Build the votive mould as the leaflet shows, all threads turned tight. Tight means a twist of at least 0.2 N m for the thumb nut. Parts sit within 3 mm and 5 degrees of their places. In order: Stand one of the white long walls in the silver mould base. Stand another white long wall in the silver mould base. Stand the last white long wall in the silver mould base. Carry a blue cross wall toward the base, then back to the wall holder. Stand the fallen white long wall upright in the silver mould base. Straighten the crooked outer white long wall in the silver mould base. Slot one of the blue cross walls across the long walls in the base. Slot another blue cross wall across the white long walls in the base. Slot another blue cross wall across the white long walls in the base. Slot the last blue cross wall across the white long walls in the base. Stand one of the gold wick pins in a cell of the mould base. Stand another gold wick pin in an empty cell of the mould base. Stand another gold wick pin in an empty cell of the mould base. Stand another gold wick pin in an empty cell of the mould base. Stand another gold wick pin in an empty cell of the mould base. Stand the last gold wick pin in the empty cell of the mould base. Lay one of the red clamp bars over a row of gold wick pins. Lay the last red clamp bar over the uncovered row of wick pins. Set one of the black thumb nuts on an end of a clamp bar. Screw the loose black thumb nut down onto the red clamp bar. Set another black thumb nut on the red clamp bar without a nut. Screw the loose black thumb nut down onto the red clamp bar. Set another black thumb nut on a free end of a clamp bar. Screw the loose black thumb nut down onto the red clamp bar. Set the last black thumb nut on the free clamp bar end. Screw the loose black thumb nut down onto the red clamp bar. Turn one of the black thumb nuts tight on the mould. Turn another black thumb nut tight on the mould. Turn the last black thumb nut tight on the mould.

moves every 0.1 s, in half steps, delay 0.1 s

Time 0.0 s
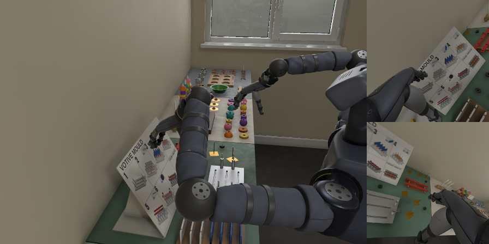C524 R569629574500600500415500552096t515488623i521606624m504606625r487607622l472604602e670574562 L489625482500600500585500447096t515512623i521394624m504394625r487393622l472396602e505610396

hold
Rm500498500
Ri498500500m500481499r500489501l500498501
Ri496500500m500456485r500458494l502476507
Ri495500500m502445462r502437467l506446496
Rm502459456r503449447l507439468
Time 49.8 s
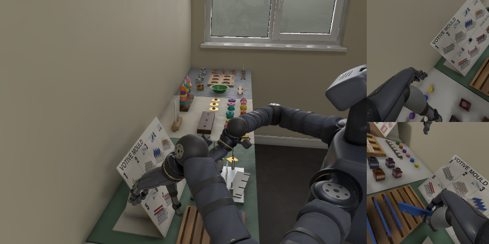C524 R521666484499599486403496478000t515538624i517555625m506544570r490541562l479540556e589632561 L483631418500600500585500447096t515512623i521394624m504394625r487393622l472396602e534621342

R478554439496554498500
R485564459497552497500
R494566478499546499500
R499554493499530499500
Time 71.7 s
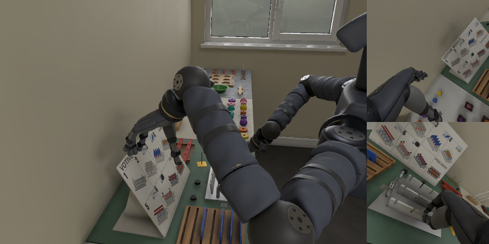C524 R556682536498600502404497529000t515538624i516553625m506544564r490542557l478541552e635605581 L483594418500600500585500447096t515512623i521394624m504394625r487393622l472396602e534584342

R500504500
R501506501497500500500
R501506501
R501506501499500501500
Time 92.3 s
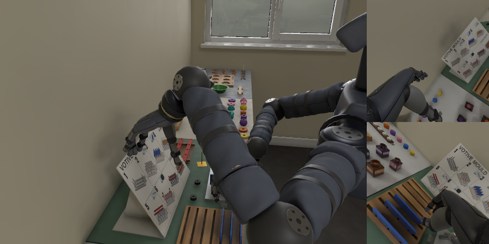C524 R532676473500600500400500504006t515532625i515561626m507544574r490541566l478539559e588624548 L482594418500600500585500447096t515512623i521394624m504394625r487393622l472396602e534584342

R497530470501528501500
R500526492500514500500
hold
R501504501
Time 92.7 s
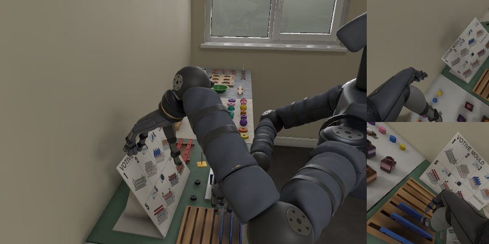C524 R531681469500600500402500518006t515532625i515561626m507544574r490541566l478539559e586629540 L483594418500600500585500447096t515512623i521394624m504394625r487393622l472396602e534584342

hold
hold
R500506500
R500514500
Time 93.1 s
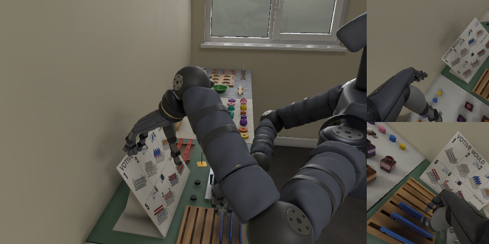C524 R531681469500600500402500518006t515532625i515561626m507544574r490541566l478539559e586629541 L483594418500600500585500447096t515512623i521394624m504394625r487393622l472396602e534584342

R500522500
R500524500t500506500i501494500
R500520500t500507500
R500516500i501493500
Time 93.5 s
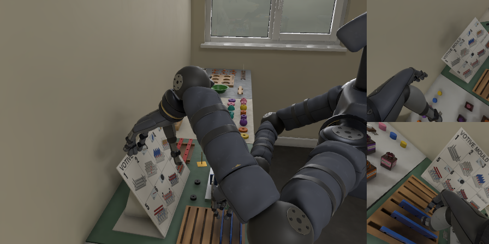C524 R531686469500600500402500517000t515536625i516557626m507544574r490541566l478539559e587631540 L483594418500600500585500447096t515512623i521394624m504394625r487393622l472396602e534584342

Rt500506499i501493499
Rt500503499i500496499
Rt500505498i500496498m500500498r500500498l500500499
Rm500500497r500500497l500501498
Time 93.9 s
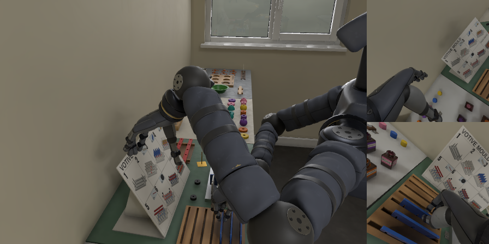C524 R531687469500600500402500517000t515538625i516555626m507544574r490541566l478539559e588632540 L483594418500600500585500447096t515512623i521394624m504394625r487393622l472396602e534584342

R500498500m500500497
R500486500i501496499m500500497r500500498l501501498
R501470501500496500500
R501448504500482500500e491464526
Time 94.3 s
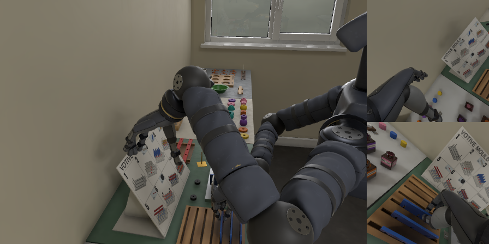C524 R531684469500600500401500517000t515539624i516555626m507544570r490541563l479540556e587631540 L483594418500600500585500447096t515512623i521394624m504394625r487393622l472396602e534584342

R503428513497468500500e496446547
R505422539497456500500e516434575
R508430566497450500500e538428594
R511444587497446500500e562428603
